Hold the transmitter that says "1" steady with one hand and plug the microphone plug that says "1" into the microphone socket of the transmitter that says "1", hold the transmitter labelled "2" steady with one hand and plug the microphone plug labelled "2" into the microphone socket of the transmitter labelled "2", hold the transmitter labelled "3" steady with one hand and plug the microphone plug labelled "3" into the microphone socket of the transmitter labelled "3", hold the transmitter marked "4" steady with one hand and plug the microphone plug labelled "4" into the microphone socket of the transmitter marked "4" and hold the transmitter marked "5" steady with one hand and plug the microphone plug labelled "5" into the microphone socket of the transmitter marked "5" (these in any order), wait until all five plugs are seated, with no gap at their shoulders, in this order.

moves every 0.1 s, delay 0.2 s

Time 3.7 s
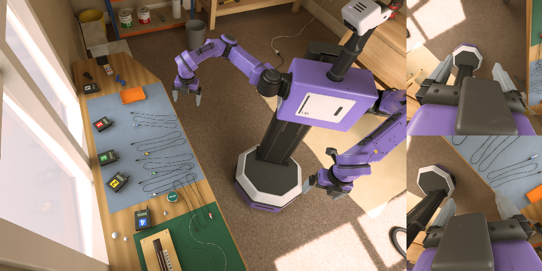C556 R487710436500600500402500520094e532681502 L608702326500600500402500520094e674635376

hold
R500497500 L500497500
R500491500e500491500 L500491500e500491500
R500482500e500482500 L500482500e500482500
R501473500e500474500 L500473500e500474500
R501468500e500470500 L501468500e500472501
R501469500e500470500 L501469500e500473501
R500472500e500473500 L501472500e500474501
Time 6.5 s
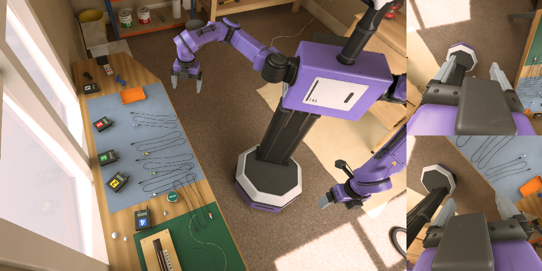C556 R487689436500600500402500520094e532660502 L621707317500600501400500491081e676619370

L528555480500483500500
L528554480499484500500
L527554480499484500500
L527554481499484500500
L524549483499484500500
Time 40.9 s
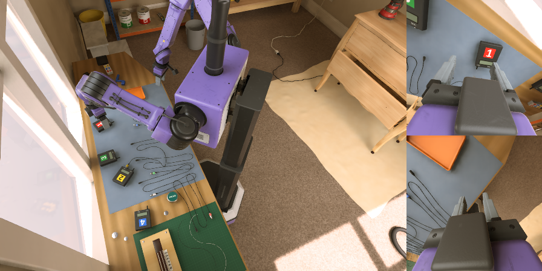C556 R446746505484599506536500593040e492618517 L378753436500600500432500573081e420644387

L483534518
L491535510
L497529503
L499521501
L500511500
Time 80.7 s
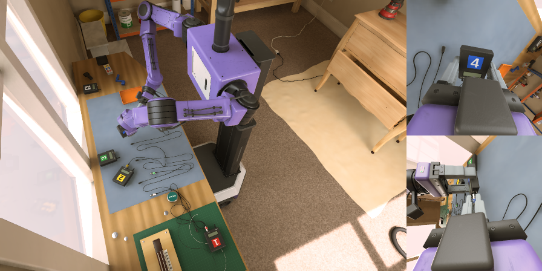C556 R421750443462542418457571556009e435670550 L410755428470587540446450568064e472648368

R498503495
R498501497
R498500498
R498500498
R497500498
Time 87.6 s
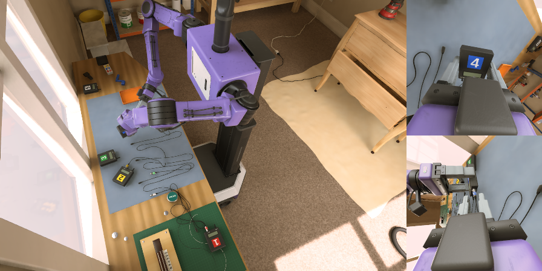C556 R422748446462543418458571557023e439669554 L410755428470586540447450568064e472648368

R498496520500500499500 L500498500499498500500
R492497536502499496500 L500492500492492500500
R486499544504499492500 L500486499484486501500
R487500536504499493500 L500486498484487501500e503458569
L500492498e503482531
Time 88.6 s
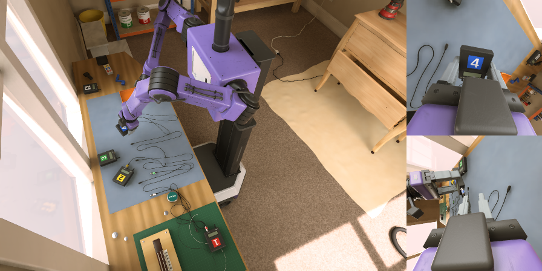C556 R417747461466549420462571559023e458670569 L410752427465591521437460567064e472636385

Le501534456
Le503540457
Le506546458
R499500502500500499540 L500497499500499501500e507543466
R493501516502499495540 L500489500494494501500e501518489
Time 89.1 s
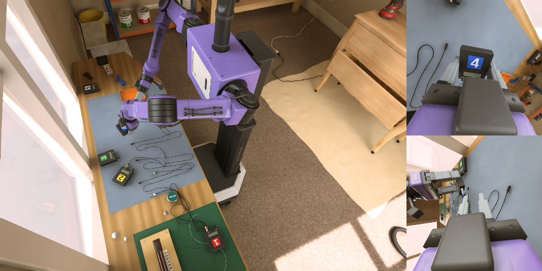C556 R418747461466549420462571559023e458670569 L410752427465591521437460567064e472648367

R487502530504499492540 L500479500488489501500e496490512
R482503541506499488500 L502477502482484501500
R480504548507498486500 L504487505479481501500
R477504553509498485500 L505503506478481500500
R474504556511499486500 L505521505482487497500
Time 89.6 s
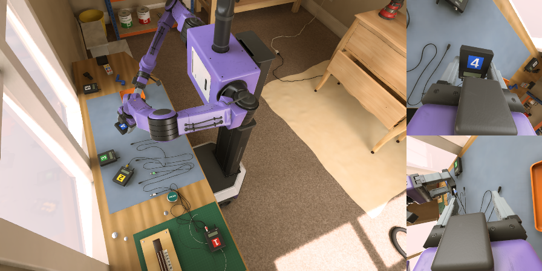C556 R414748469471555421468572562080e468674573 L410746427462592507431467564064e472654363

R473504558513500489500 L505534505488496492500e489523537
R472504558515500492500 L506542505498508486500e493538510
R472504558517501494500 L506542506505517482500e498544494
R472504558518501495500 L506537505509522479500e501543486
R472504558519501495500 L505531504510522479500e503542489
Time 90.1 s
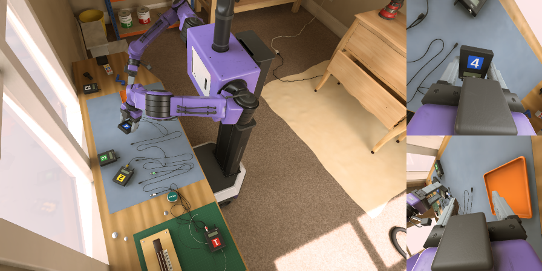C556 R403750494484571431480566573080e475675574 L412755429470593480420487559064e467657382

R472504559519501496500 L505523503509520481500
R472504560519501496500 L504517503508516485500
R472504560519501496500 L503511502505510491500
R472503560519501495500 L501507500502504496500
R472503560519501495500
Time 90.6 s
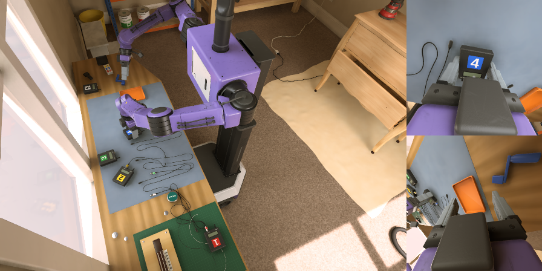C556 R391752520489588453486545588080e471672574 L414769431496600498440499580064e468674379

R472503560519501496500
R471503560519501496500
R473502557519501496500
R476501551520501496500
R481500539517501497500 L501503499499500501517
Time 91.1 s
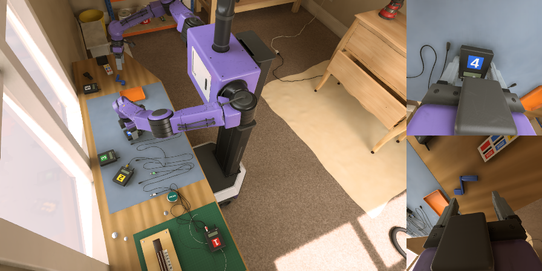C556 R380753547495598479490521597080e460669570 L415770431500600501443499582064e468677379

R488500523512501498500
hold
L500499500499500500500
hold
R500500499
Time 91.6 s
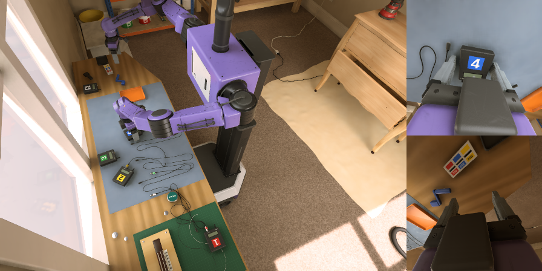C556 R373753562500600499492501600080e450666565 L415771431500600501443500582081e468677379

hold
hold
hold
hold
L500487500
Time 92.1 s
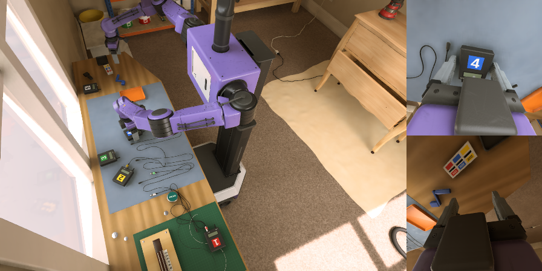C556 R373753562500600500492500600080e450666564 L415770431500600500443500582081e468677379

L500474500
L500459500e499474489
L501452500e500472488
L500448500e501471488
L500448499500500500460e502470490
L500455500500500500460e502475493
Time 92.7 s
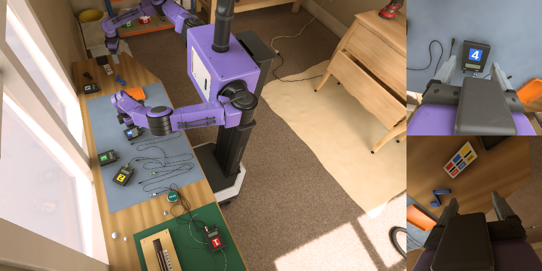C556 R373753562500600500492500600080e450666564 L415759431500600500443500582081e468669376

L500465500500500500460
L500479500
hold
L501498500500500499476
hold
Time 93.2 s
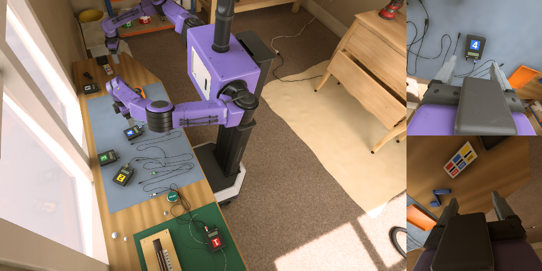C556 R373753562500600500492500600080e450666564 L415740431499600500443500582064e469659373

hold
L500500500
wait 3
L501500501501500500500
L503500503503502499500
L505500506505504498500e500498499
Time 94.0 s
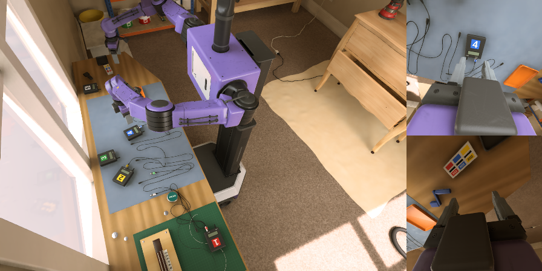C556 R373753562500600500492500600080e450666564 L415740431500600500443500582040e469658373

L508501509508506497500e501496497
L509500512510508496500e502496496
L511499514513509496500e502499493
L511498517515511496500e503497493
L512496519518511497500e502496493
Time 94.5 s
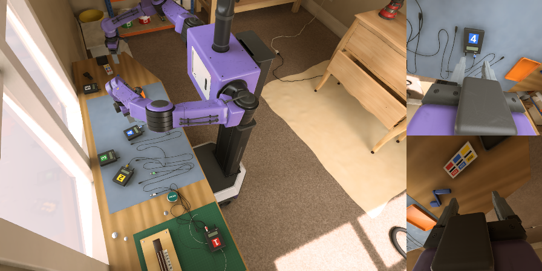C556 R373753562500600500492500600080e450666564 L417740434504600508449495586040e469657372

L511493521520512499500e503496491
L509490522523512500500e504496489
L507488523524512503500e505495488
L503485523526510505500e505495488
L498482521526508509500e505497487
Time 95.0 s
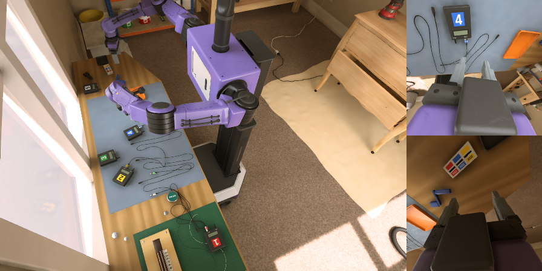C556 R373753562500600500492500600080e450666564 L421739442510595530462476589040e470656368

L493479518526506512500e506496486
L487477514525503515500e508495484
L482476509523500518500e507494486
L475477502520497521500e508494485
L471479495516494523500e508495485
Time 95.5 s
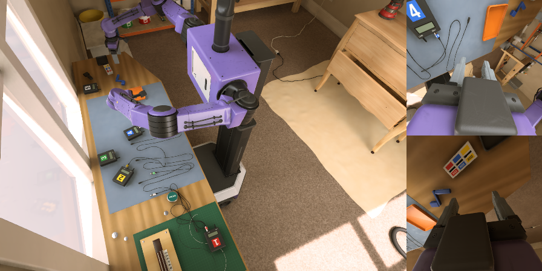C556 R373753562500600500492500600080e450666564 L421730452505575565481436575040e473654363

L467482486511491524500e509494485
L465486477506488524500e509495485
L464491468500486524500e510494485
L465497460495484522500e510495485
L469504453490483519500e511495485
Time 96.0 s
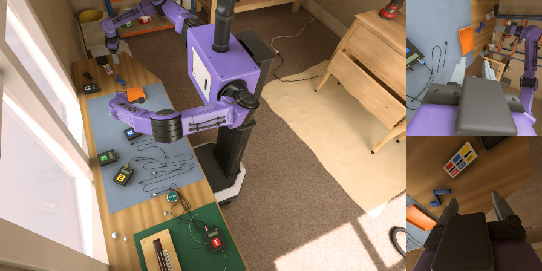C556 R373753562500600500492500600080e450666564 L408721449476556579500418557040e476651356

L474510447485483515500e511494486
L482516442481484511500e511495486
L490521439478486507500e511494487
L499526437476488502500e511494488
L507529437474490498500e511496488
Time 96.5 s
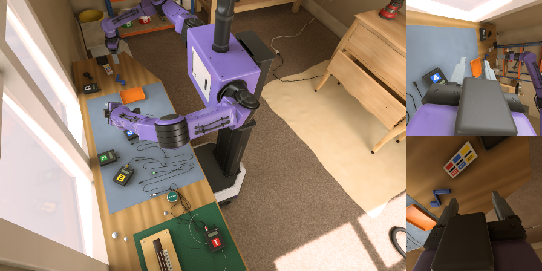C556 R373753562500600500492500600080e450666564 L395723429443555561506429570040e481648350

L516531438474492493500e511495489
L524532441475494489500e510495490
L531532445477497486500e509494492
L536529451479499483500e508496493
L540527457482501482500e508497493
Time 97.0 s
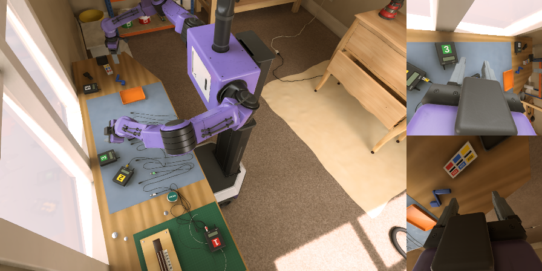C556 R373753562500600500492500600080e450666564 L398736401439574527492459591040e486647344

L542524463484502481500e507498494
L541520469487502482500e506498495
L539516475490503482500e505498496
L535513480493503484500
L531510485495504486500
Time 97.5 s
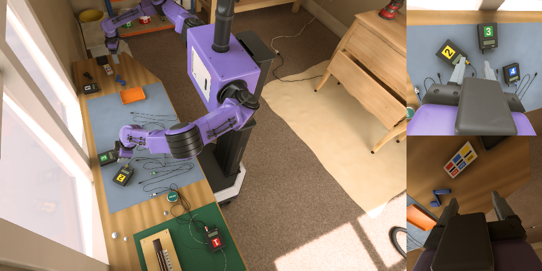C556 R373753562500600500492500600080e450666564 L415748382461592505486489598040e490645340

L526508489496503489500
L519505493498503491500
L513502496499502494500
L506501498
L503500499499500499500
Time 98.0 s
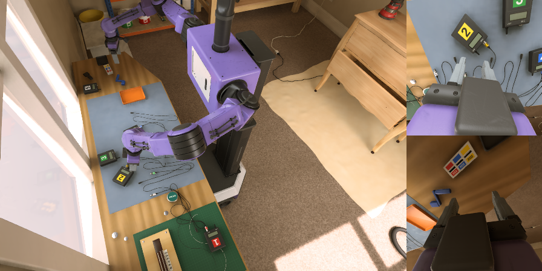C556 R373753562500600500492500600080e450666564 L428752375479598499488499599040e492644339

hold
L500500500
hold
hold
B502500506
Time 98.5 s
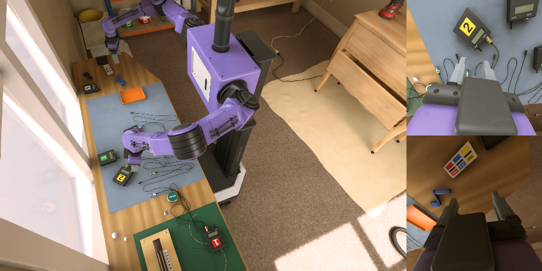C556 R373753562500600500492500600080e450666564 L430752375483598498490500599040e492644339

B505500520
R499500499 L500500499 B511500539
R498500497500499500500 L500501498 B515501556
R498500496 L500502497 B518501565
L500502497 B518501566
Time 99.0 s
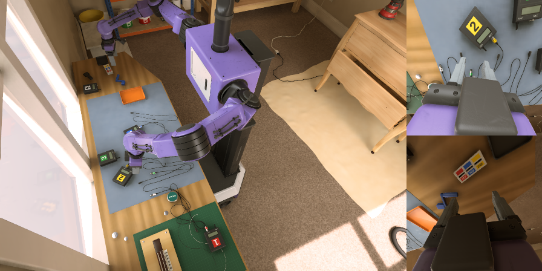C556 R366753554499600500487500599080e443666560 L433752370483598497485501599040e496644337

R501499499 B516501557
B512501543
R501499502 B506500523
R501500503
R501500504 L499499503
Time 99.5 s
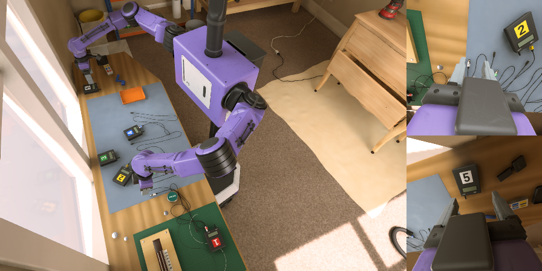C556 R342753513500600500467500594080e416666535 L445753346484598494465500594040e514644328

hold
hold
L500500499
hold
hold
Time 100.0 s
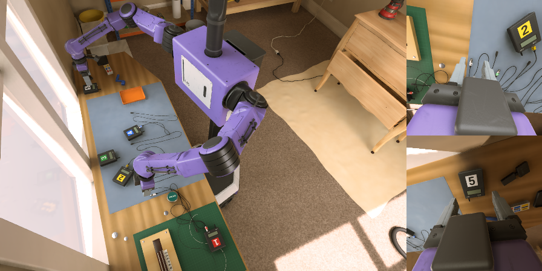C556 R341753512500600500466500594080e415666534 L445752346484598493464500593040e514644328

hold
hold
hold
hold
hold
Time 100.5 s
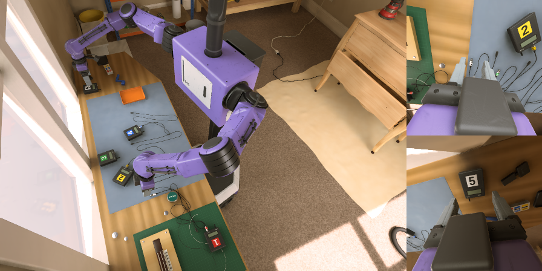C556 R341753512500600500466500594080e415666534 L445752346484598493464500593040e514644328

hold
hold
hold
R499501499 L500501500499500502478
R495510498 L502504499496500509500
R492521496 L505509500492499518500
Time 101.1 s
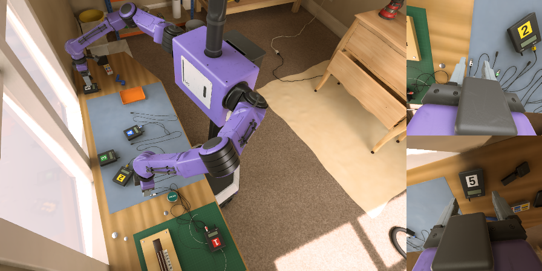C556 R341753512500600500466500594080e415666534 L445752346484598493464500593040e514644328

R492533496 L509514502491500524500e517510489
R494539497 L513518505491500525500e523527483
R497537498 L515521506490500526500
R499529499 L516523505490499527500
R499516500 L511522504489499529500
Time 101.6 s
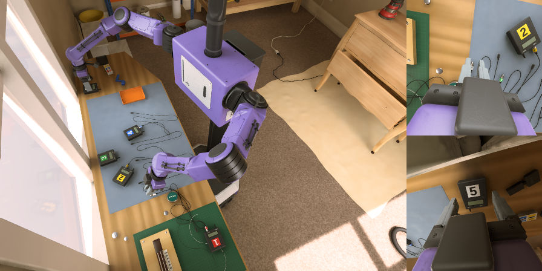C556 R338765511500600500466500594080e410667527 L449758346458589483464501593018e519646325

R500507500 L506519502489499529500
R500501500500499500500 L502515502491500523500
L500512501494500516500
L499510500497500508500e503521501
L500509500e503515501
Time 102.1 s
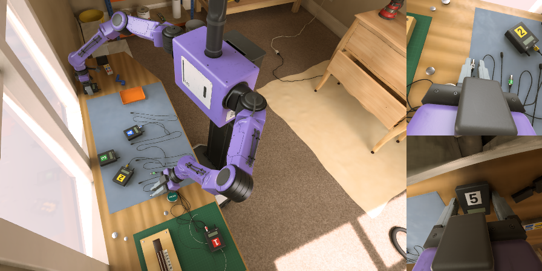C556 R338771510500600500465500594080e407670523 L452766348428563471462500593018e527669320

Le501507501
hold
L501503499500500500500
hold
hold
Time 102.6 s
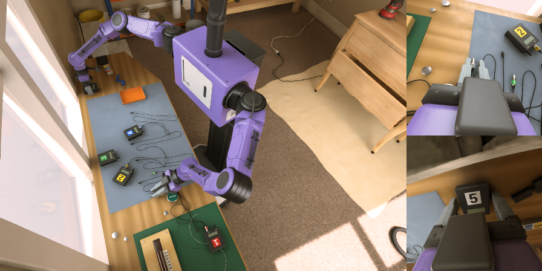C556 R338771510500600500465500594080e407670522 L452769348425558469462500593018e528674320

L501502499
R500500500500500500460 L501501499500500499482
R500500500500500500460
R500500500500500500460
R500500500500500500490
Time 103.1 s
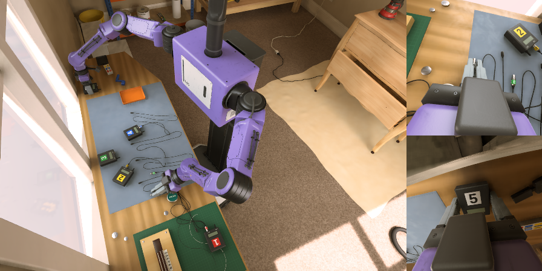C556 R338771510500600500465500594064e407670522 L452769348424558470463500593009e528674320

R500500499500500500490
R500500499500500500490
R501498500 L500499499
R507490503 L500490499
R515481504 L500478501500501501500
R526472497 L497463509499505506500
R535469485 L494453519498511512500e519485495
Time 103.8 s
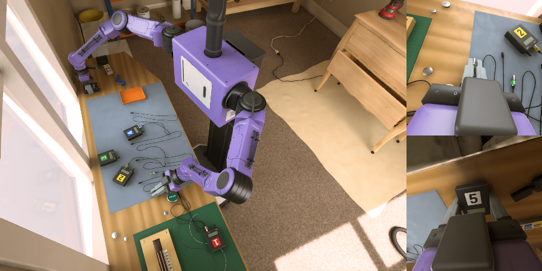C556 R339769511500600500465500594064e408669523 L452767347425559470462500593008e528674320

R539476468 L489450529497515516500e517490496
R537486455 L487451536497517518500e514495497
R534495447501499498500 L484453540496517518500e505499499
R532499444502498497500 L484456541497517518500
R533500444502497496500 L487462537497518518500
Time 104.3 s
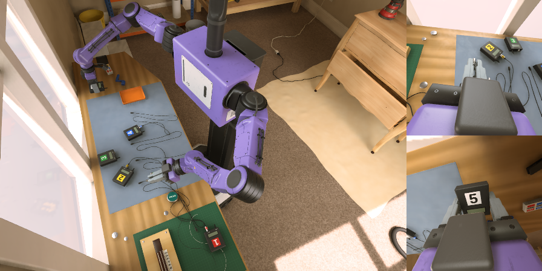C556 R354759500499600500465500594064e419667538 L449747358411543483480498598008e534667318

R534500444502496496500 L491469530497517518500
R534500445502496496500 L496482518498512513500
R534500445502496496500 L498492508499506507500
R533500445502496496500
R533499445501496496500e479493466
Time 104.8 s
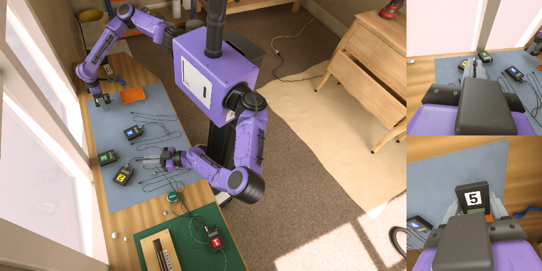C556 R368760476504600504460498592064e413665532 L444733371402520502502500600008e536668318

R533499445501496496500e480495463
R534499445501496495500
R534499445502496496500
R533499444502496496500
R533499445502496496500e487496449
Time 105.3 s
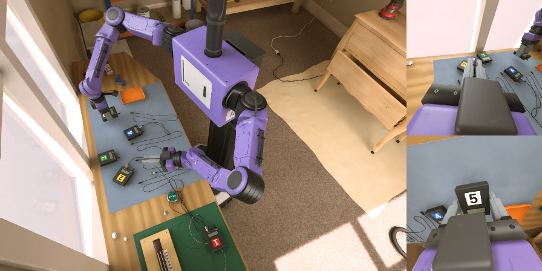C556 R382760451510599507455499589064e404662516 L444733371402519503503500600008e535668318

R532500445502496496500e490502448
R532499446501496496500
R533499445501496496500
R533499445501497496500
R533499445502496496500e504507446
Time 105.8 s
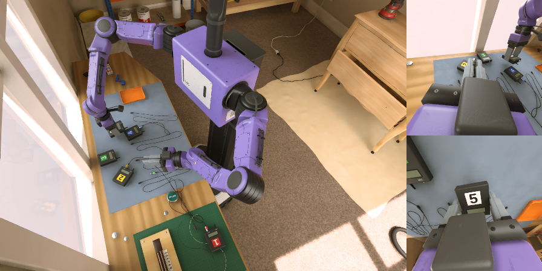C556 R397760427516598511449498586064e398661493 L444733371402519503503500600008e535668318

R533499445502496496500e508509446
R533499445502496496500e511513447
R532499445501497496500
R532500446501497496500
R533500446501496497500
